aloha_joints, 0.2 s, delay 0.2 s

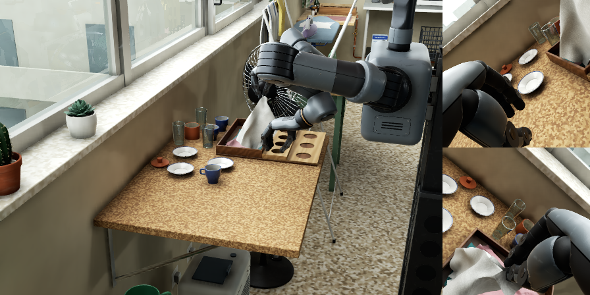R joints 21 54 -15 139 44 -96 49, 497 -203 221, -1 3 -100, 100 7 -1, 0, tips 14 38 124, 24 50 125, 6 50 126, -13 48 121. L joints 99 54 -100 143 -147 79 -62, 388 32 124, 23 -8 -97, -96 12 -24, 24, tips 17 -26 123, 25 -67 124, 6 -67 124, -14 -66 121. Torso joints 735. Base. Camera 91 1618 794, 27 -88 -39, -96 -29 0
[1.728, 0.940, -1.753, 2.497, -2.557, 1.385, -1.084, 0.25, 0.017, -0.026, 0.123, 0.025, -0.067, 0.124, 0.006, -0.067, 0.124, -0.014, -0.066, 0.121, 0.363, 0.944, -0.255, 2.429, 0.761, -1.673, 0.853, 0.00, 0.014, 0.038, 0.124, 0.024, 0.050, 0.125, 0.006, 0.050, 0.126, -0.013, 0.048, 0.121, 0.735, 0.000, 0.000, 0.000]

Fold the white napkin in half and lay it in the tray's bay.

[1.727, 0.939, -1.754, 2.497, -2.559, 1.385, -1.083, 0.25, 0.017, -0.026, 0.123, 0.025, -0.067, 0.124, 0.006, -0.067, 0.124, -0.015, -0.066, 0.121, 0.276, 0.933, -0.197, 2.402, 0.741, -1.622, 0.772, 0.00, 0.021, 0.073, 0.106, 0.022, 0.030, 0.115, 0.006, 0.037, 0.118, -0.013, 0.048, 0.121, 0.736, 0.000, 0.000, 0.000]
